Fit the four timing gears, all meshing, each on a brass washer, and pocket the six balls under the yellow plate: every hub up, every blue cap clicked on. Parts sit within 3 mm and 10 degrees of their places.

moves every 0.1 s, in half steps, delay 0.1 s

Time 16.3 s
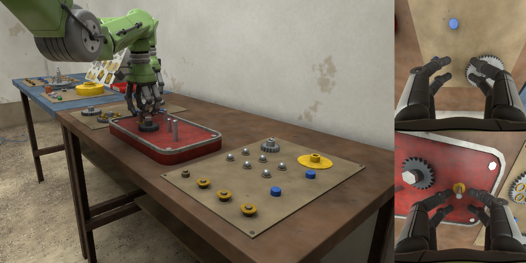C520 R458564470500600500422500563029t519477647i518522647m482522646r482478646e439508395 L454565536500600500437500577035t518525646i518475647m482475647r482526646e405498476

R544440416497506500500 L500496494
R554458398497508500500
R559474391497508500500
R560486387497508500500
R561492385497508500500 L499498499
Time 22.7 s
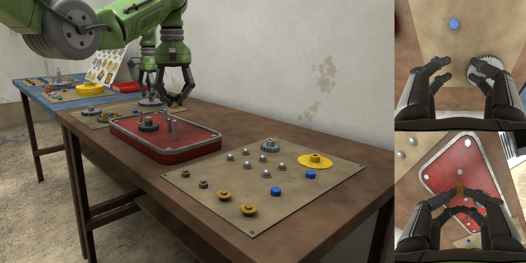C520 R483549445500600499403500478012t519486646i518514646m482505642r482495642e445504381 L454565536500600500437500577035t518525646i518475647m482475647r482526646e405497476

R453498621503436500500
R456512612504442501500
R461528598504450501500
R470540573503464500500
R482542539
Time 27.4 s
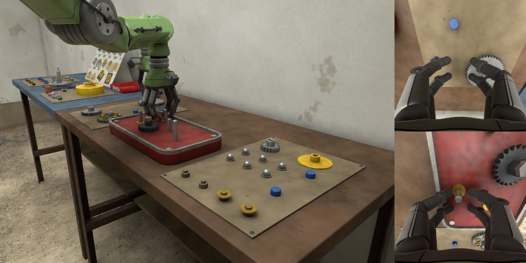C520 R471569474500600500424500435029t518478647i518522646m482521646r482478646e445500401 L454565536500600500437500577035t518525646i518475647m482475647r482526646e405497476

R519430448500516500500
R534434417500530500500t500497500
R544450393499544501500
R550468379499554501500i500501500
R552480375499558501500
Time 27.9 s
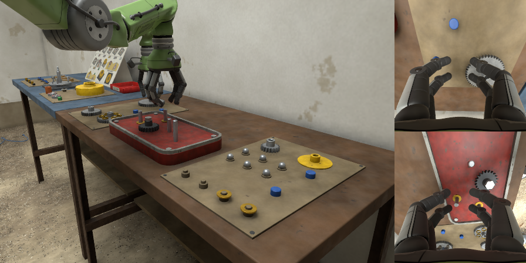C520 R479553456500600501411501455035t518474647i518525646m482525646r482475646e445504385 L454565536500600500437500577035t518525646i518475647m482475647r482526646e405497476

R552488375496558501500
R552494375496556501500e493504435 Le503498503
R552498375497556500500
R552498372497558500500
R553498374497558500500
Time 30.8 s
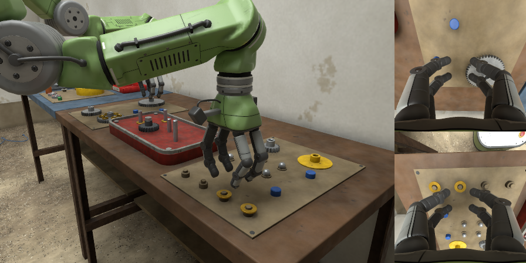C520 R516568370500600500437500578036t518474647i518526646m482525646r482475646e441514355 L454565536500600500437500577035t518525646i518475647m482475647r482526646e405497476

R499526501
R497530500
R497524500
R497516500
R499508499
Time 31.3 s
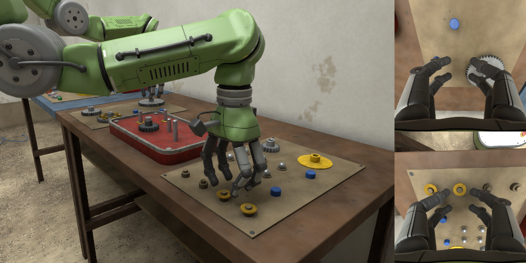C520 R516573370500600500437500578036t518474647i518526646m482525646r482475646e440515355 L454565536500600500437500577035t518525646i518475647m482475647r482526646e405497476

R499504499
hold
hold
hold
Rt500506500i500495500m500495500r500505500
Rt500511500i500489500m500489500r500511500
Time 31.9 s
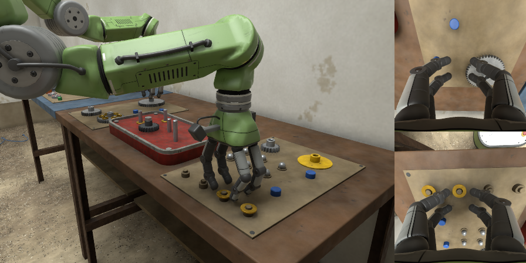C520 R516575370500600500437500578035t518474647i518526646m482525646r482475646e440516355 L454565536500600500437500577035t518525646i518475647m482475647r482526646e405497476

Rt500512500i500489500m500489500r500511500
Rt500502499i500497499m500497499r500503499
Rt500504497i500494497m500496497r500504497
Rt500507497i500491497m500494498r500506498
Rt500509498i500490498m500493499r500507499
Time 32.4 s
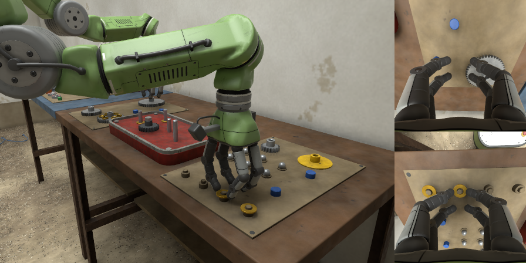C520 R516575370500600500437500578018t518484645i518517645m482514644r482486644e440516355 L454565536500600500437500577035t518525646i518475647m482475647r482526646e405497476

Rm500495499
Rt500505499i500492498m500496499r500504499
Rt500506498i500491497m500496498r500504498
Ri500490496m500496498r500504498
R499498499t500508497i500488495m500496498r500504498
R499490499i500487495m500495498r500505498
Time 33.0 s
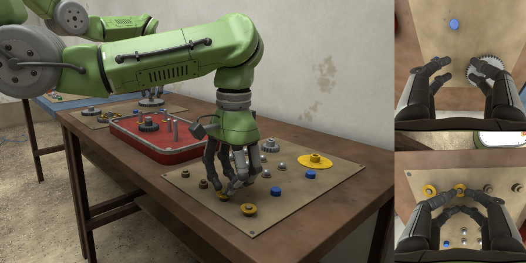C520 R516574370500600500437500578012t518487646i518515646m482507643r482493643e440516355 L454565536500600500437500577035t518525646i518475647m482475647r482526646e405497476

R499474499t500509496i500486494m500494498r500506498
R499456501t500510495i500485493m500493497r500507497
R490444521t500511495i500483493m500492497r500508497
R478436549500502500500t500512495i500482492m500491496r500509496
R466440577500504500500t500513494i500481491m500490495r500510495
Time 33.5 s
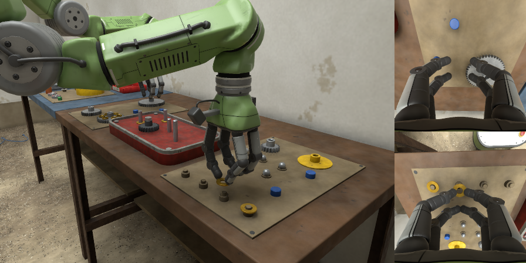C520 R515567372500600500437500578012t518487646i518515646m482506643r482494643e440514355 L454565536500600500437500577035t518525646i518475647m482475647r482526646e405497476

R459452598501506501500t500514494i500480491m500489495r500511495
R454464611501506501500t500515493i500479490m500488494r500512494
R451474614500506503500t500516493i500477489m500487493r500513493
R450478615501506501500t500517492i500476488m500486492r500514492
R450478615501506501500i500475488m500485492r500515492
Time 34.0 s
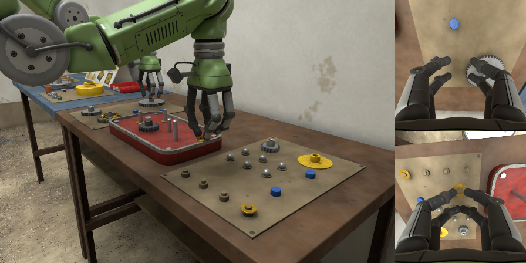C520 R505555396501600499441501581012t518487646i518515646m482505642r482494643e440512359 L454565536500600500437500577035t518525646i518475647m482475647r482526646e405497476

R451478617501506501500t500518491i500474487m500484491r500516491
R451480617501506501500t500519491i500473486m500483491r500517491
R451484617501506501500
R450490615503506500500
R453504609503506500500
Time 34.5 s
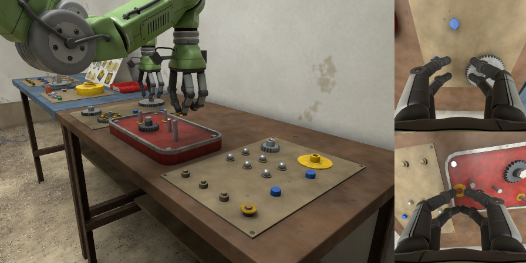C520 R492550429500600499446501584012t518487646i518515646m482505642r482495642e445509374 L454565536500600500437500577035t518525646i518475647m482475647r482526646e405497476

R457522597503506500500
R469536569m500484491
R482540539t500518491i500474486r500516491
R493532515
hold
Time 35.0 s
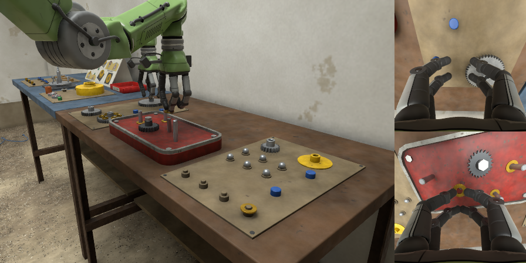C520 R484556448501600499448501586012t518487646i518515646m482505642r482495642e446510383 L454565536500600500437500577035t518525646i518475647m482475647r482526646e405497476

hold
hold
hold
hold
R500500497
hold
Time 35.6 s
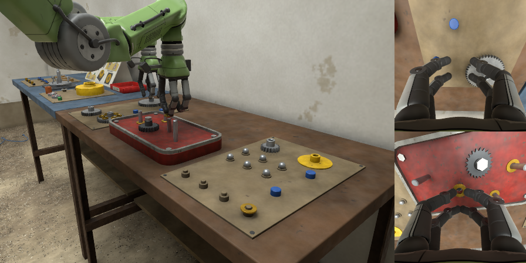C520 R484558448501600500448500586012t518487646i518515646m482505642r482495642e446511382 L454565536500600500437500577035t518525646i518475647m482475647r482526646e405497476

R500500494
hold
hold
hold
R500502497
R500504497
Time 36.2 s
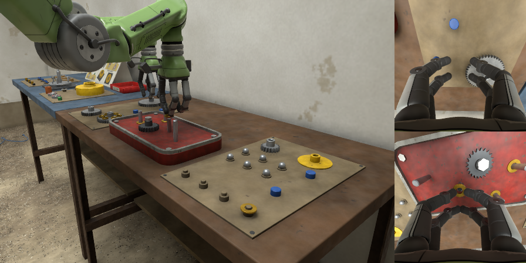C520 R484559448501600500448500586012t518487646i518515646m482505642r482495642e446511382 L454565536500600500437500577035t518525646i518475647m482475647r482526646e405497476

R500508497
R499510499
R497512497
R497516497
R500522497
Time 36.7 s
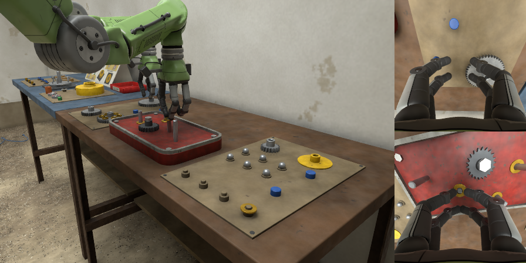C520 R484561448501600500448500586012t518487646i518515646m482505642r482495642e445511382 L454565536500600500437500577035t518525646i518475647m482475647r482526646e405497476

R500528497
R500530497
R500530497
R500522497
R500512497
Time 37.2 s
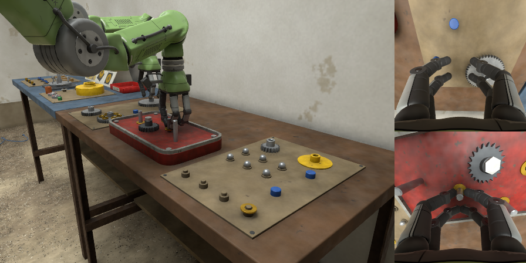C520 R484569448500600500448500586012t518487646i518515646m482505642r482495642e445513381 L454565536500600500437500577035t518525646i518475647m482475647r482526646e405497476

hold
R500502497
hold
hold
hold
Rt500512494i500481491m500491495r500509495
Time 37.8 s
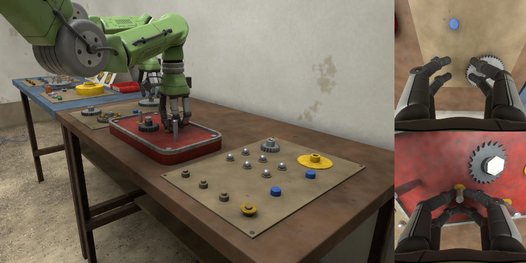C520 R484570448500600500448500586012t518487646i518515646m482505642r482495642e445513381 L454565536500600500437500577035t518525646i518475647m482475647r482526646e405497476

Rt500501498i500495497m500505501r500495501
Rt500492501i500506501m500515504r500485504
Rt500491501i500508501m500516504r500485504
Rt500492502i500509502
R497498497i500504500
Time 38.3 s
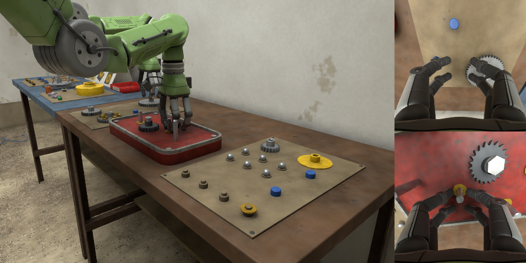C520 R484570448501600500448500586027t518479646i518521647m482520646r482480646e445513381 L454565536500600500437500577035t518525646i518475647m482475647r482526646e405497476

Ri500501500
Rr500499500
Rt500501500
R500494497
R500474497
R502452493t500497500i500502500m500503500r500497500
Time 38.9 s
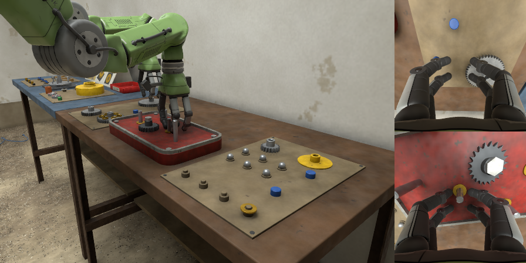C520 R484568448500600500448500586028t518478647i518522647m482522646r482478646e445513381 L454565536500600500437500577035t518525646i518475647m482475647r482526646e405497476

R510430479t500496500i500504500m500504500r500496500
R519420456
R532428427499498501500i500502500
R544448402499496501500
R553472385499494501500
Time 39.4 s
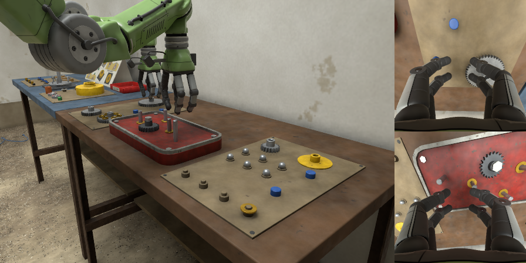C520 R489553437500600501447500585035t518475647i518526647m482525646r482475647e445511377 L454565536500600500437500577035t518525646i518475647m482475647r482526646e405497476

R556490377499494501500
R557504375497494500500
R557510375497494500500e491496456 Le503498503
R556516377
R556520377499496499500
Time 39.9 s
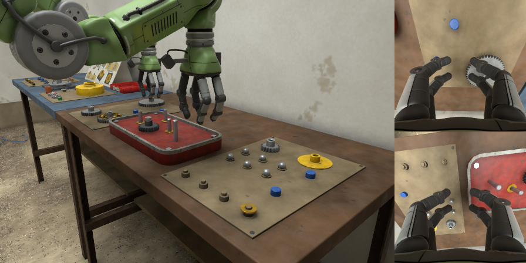C520 R503551407500600501443499582035t518475647i518526647m482526646r482475647e443511364 L454565536500600500437500577035t518525646i518475647m482475647r482526646e405497476

R556522377499494499500
R555524375497494500500
R555526375497494500500
R555528378497494497500
R550534388497494497500
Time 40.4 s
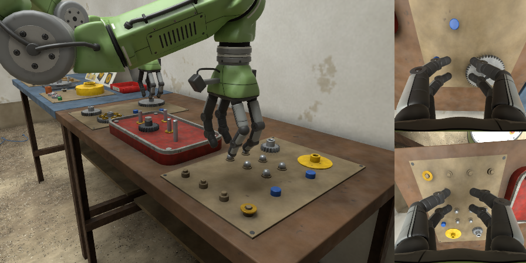C520 R519558373499600501439499579035t518475647i518526647m482526646r482475647e445511356 L454565536500600500437500577035t518525646i518475647m482475647r482526646e405497476

R543542403
R531544434499498499500
R515540463
R505524485
hold
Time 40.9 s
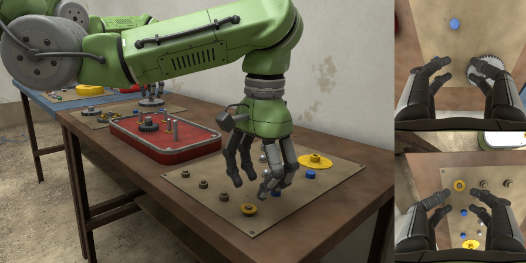C520 R526568358499600501437499578035t518475647i518526647m482526646r482475647e449513353 L454565536500600500437500577035t518525646i518475647m482475647r482526646e405497476

hold
hold
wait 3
R497498500
hold
hold
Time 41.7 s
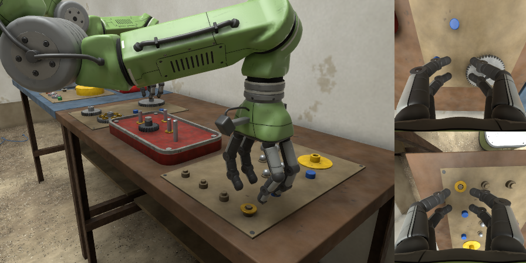C520 R526568358500600500437500578035t518475647i518526647m482526646r482475647e449513353 L454565536500600500437500577035t518525646i518475647m482475647r482526646e405497476

hold
R499514501
R497526503
R497528500
R499522499
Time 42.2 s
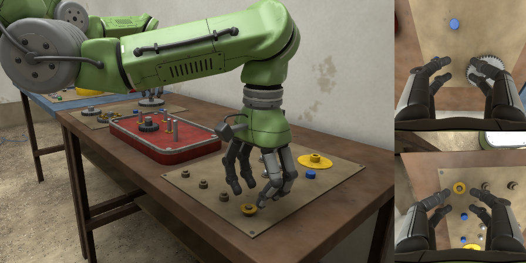C520 R525571359500600500437500578035t518475647i518526647m482526646r482475647e449514353 L454565536500600500437500577035t518525646i518475647m482475647r482526646e405497476

R499516499
R497510500
R497504500
hold
hold
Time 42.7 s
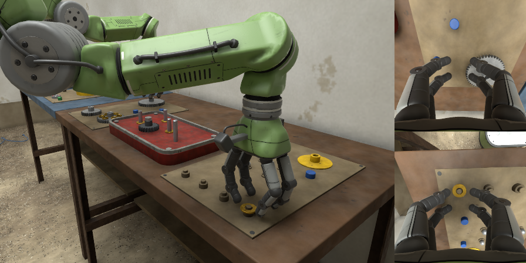C520 R525575359500600500437500578035t518475647i518526647m482526646r482475647e448514353 L454565536500600500437500577035t518525646i518475647m482475647r482526646e405497476

Rt500503500i500497500m500498500r500503500
Rt500509500i500492500m500492500r500508500
Rt500513500i500488500m500489500r500512500
Rt500506500i500489500m500489500r500511500
Rt500500499i500499500m500495500r500505500
Rt500502499i500497499
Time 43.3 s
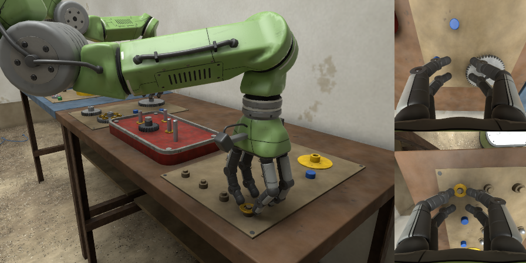C520 R526574358500600500437500578020t518482648i518519648m482516647r482485647e448514353 L454565536500600500437500577035t518525646i518475647m482475647r482526646e405497476

Rt500511497i500489496m500493497r500507497
Rt500511497
hold
Rt500506498i500491497m500496499r500504499
Rt500507497i500489496r500504498
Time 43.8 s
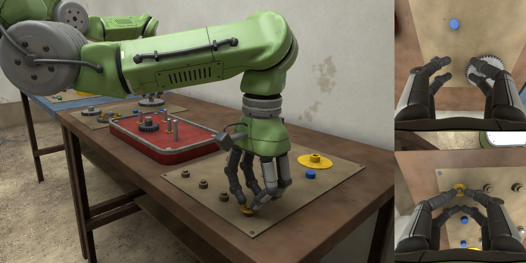C520 R526574359500600500437500578012t518487646i518515646m482507644r482494644e448514353 L454565536500600500437500577035t518525646i518475647m482475647r482526646e405497476

Rt500508497i500488496m500496498r500505498
Rt500509496i500487495m500495497r500506497
Rt500510496i500485494m500494497r500506497
R497494497t500511496i500484494m500493497r500507497
R497484500t500512495i500483493m500492497r500508496
R496466504t500513495i500482492m500491496r500510496
R491456514t500514494i500480491m500490495r500511495
R477454542
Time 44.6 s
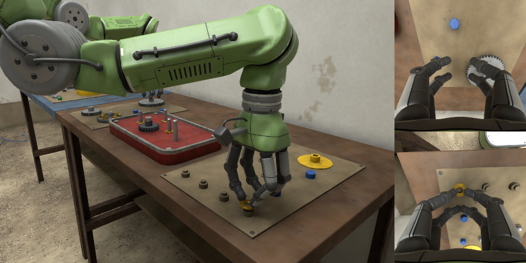C520 R525570359500600500437500578012t518487646i518515646m482506643r482495643e448513354 L454565536500600500437500577035t518525646i518475647m482475647r482526646e405497476

R460462574500498500500t500512495i500482492m500491496r500509496
R449466600500496500500i500483493m500492497r500508497
R443470611t500511495i500484493m500493497r500507497
R440472616501496501500m500494497r500506497
R440474616501496501500t500510496i500485494
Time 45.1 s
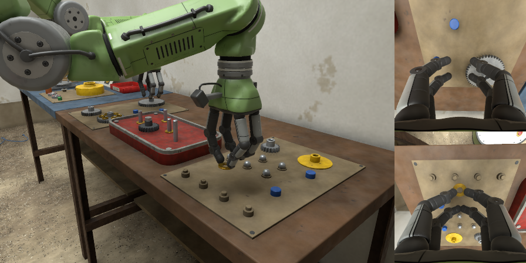C520 R516561378501600500436501577012t518487646i518515646m482507644r482495644e442513356 L454565536500600500437500577035t518525646i518475647m482475647r482526646e405497476

R441474615501496501500i500486494m500495497r500505497
R440474613t500509496m500495498
R439474615501496501500r500505498
R440474613t500510496i500485494m500494498
R446478608501496501500r500506497
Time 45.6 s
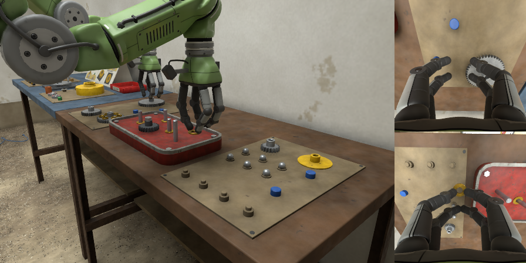C520 R500555408501600499434501575012t518487646i518515646m482507643r482495643e441512362 L454565536500600500437500577035t518525646i518475647m482475647r482526646e405497476

R449484597
R463498571
R475510543504498501500
R490512518
Rt500509496i500486494m500495498r500505498
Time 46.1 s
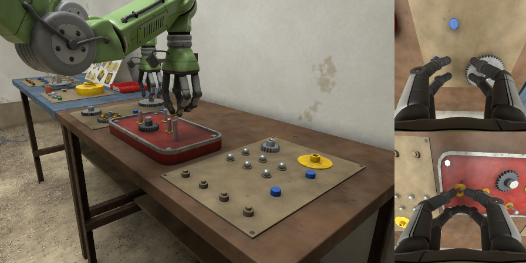C520 R490553429500600499432501573012t518487647i518515646m482507644r482495643e443511371 L454565536500600500437500577035t518525646i518475647m482475647r482526646e405497476

R499498499
hold
hold
hold
R500502497
hold
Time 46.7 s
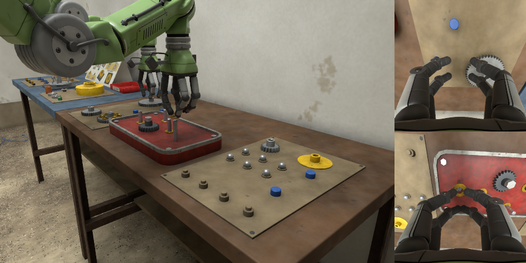C520 R489554430500600500432500573012t518487646i518514646m482507644r482494644e443511371 L454565536500600500437500577035t518525646i518475647m482475647r482526646e405497476

R500506497
R500510497
R499514496
R499516499
R499524499
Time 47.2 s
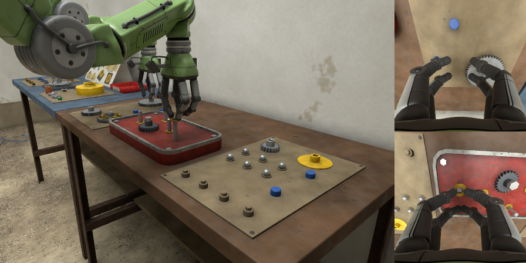C520 R489557430500600500432500573012t518487646i518514646m482507644r482494644e443512370 L454565536500600500437500577035t518525646i518475647m482475647r482526646e405497476

R499530499
R497536497
R499536499
R499536499t500511495i500486494m500494497r500506497
R499532499
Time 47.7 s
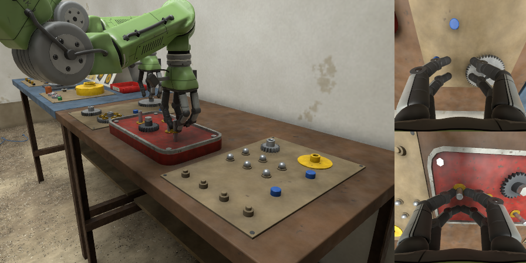C520 R489565430500600500432500573012t518486647i518514646m482507644r482494644e442515370 L454565536500600500437500577035t518525646i518475647m482475647r482526646e405497476

R499524499
R499512499i500485494m500493497r500507497
Ri500484493
R499500499t500512495
hold
